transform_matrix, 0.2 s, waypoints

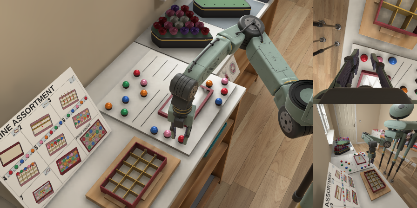R 573 145 83, 0 0 -100, 97 25 0, 32. Base. Camera 221 900 1183, 34 -57 -75, -86 -51 0
matrix: -0.254 0.967 0.002 0.573 0.967 0.254 0.003 0.145 0.003 0.003 -1.000 0.083; gripper: 0.032
base: 0.000 0.000 0.000

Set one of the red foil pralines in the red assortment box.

matrix: -0.249 0.969 0.000 0.570 0.969 0.249 0.003 0.141 0.002 0.001 -1.000 0.070
